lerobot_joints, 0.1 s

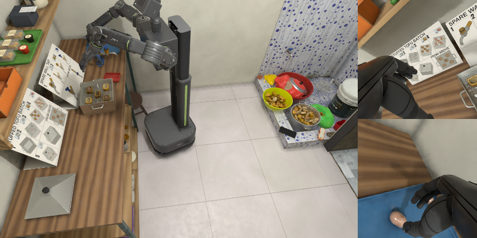R joints 97 83 -123 81 53 -56 90, 435 -646 65, 0 0 -100, 31 -95 0, 31, tips 13 18 105, 20 61 105, 6 61 106, -8 34 56, -18 33 50. L joints 151 39 -122 108 104 -69 62, 488 140 436, 0 0 -100, -100 0 0, 81, tips 13 10 103, 18 -89 104, 3 -90 105, -11 -90 102, -24 -88 86. Torso joints 740. Base. Camera 476 1242 1266, -25 -55 -80, -91 42 0
{"right_j1.pos": 96.6, "right_j2.pos": 83.2, "right_j3.pos": -123.5, "right_j4.pos": 81.3, "right_j5.pos": 53.2, "right_j6.pos": -56.4, "right_j7.pos": 90.3, "right_grip.pos": 38, "right_thumb_x.pos": 12.6, "right_thumb_y.pos": 17.6, "right_thumb_z.pos": 105.0, "right_index_x.pos": 20.0, "right_index_y.pos": 60.9, "right_index_z.pos": 105.3, "right_middle_x.pos": 5.5, "right_middle_y.pos": 61.4, "right_middle_z.pos": 105.5, "right_ring_x.pos": -8.1, "right_ring_y.pos": 33.9, "right_ring_z.pos": 55.5, "right_little_x.pos": -17.6, "right_little_y.pos": 33.1, "right_little_z.pos": 49.7, "left_j1.pos": 151.2, "left_j2.pos": 38.8, "left_j3.pos": -121.9, "left_j4.pos": 108.1, "left_j5.pos": 103.7, "left_j6.pos": -69.5, "left_j7.pos": 61.6, "left_grip.pos": 100, "left_thumb_x.pos": 12.6, "left_thumb_y.pos": 10.3, "left_thumb_z.pos": 103.3, "left_index_x.pos": 17.7, "left_index_y.pos": -89.0, "left_index_z.pos": 104.3, "left_middle_x.pos": 3.3, "left_middle_y.pos": -89.5, "left_middle_z.pos": 105.3, "left_ring_x.pos": -10.5, "left_ring_y.pos": -90.1, "left_ring_z.pos": 102.1, "left_little_x.pos": -23.7, "left_little_y.pos": -87.9, "left_little_z.pos": 85.7, "t1.pos": 740.1, "forward.pos": 0.0, "left.pos": 0.0, "turn_left.pos": 0.0}

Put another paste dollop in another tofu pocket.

{"right_j1.pos": 93.4, "right_j2.pos": 81.6, "right_j3.pos": -123.6, "right_j4.pos": 79.5, "right_j5.pos": 52.6, "right_j6.pos": -54.0, "right_j7.pos": 92.9, "right_grip.pos": 38, "right_thumb_x.pos": 12.7, "right_thumb_y.pos": 17.4, "right_thumb_z.pos": 105.0, "right_index_x.pos": 19.9, "right_index_y.pos": 60.7, "right_index_z.pos": 105.3, "right_middle_x.pos": 5.5, "right_middle_y.pos": 61.0, "right_middle_z.pos": 105.5, "right_ring_x.pos": -8.1, "right_ring_y.pos": 33.8, "right_ring_z.pos": 55.5, "right_little_x.pos": -17.4, "right_little_y.pos": 33.1, "right_little_z.pos": 49.8, "left_j1.pos": 151.3, "left_j2.pos": 38.8, "left_j3.pos": -121.9, "left_j4.pos": 108.1, "left_j5.pos": 103.7, "left_j6.pos": -69.5, "left_j7.pos": 61.6, "left_grip.pos": 100, "left_thumb_x.pos": 12.6, "left_thumb_y.pos": 10.3, "left_thumb_z.pos": 103.3, "left_index_x.pos": 17.7, "left_index_y.pos": -89.0, "left_index_z.pos": 104.3, "left_middle_x.pos": 3.3, "left_middle_y.pos": -89.5, "left_middle_z.pos": 105.3, "left_ring_x.pos": -10.5, "left_ring_y.pos": -90.1, "left_ring_z.pos": 102.1, "left_little_x.pos": -23.7, "left_little_y.pos": -87.9, "left_little_z.pos": 85.7, "t1.pos": 740.1, "forward.pos": 0.0, "left.pos": 0.0, "turn_left.pos": 0.0}
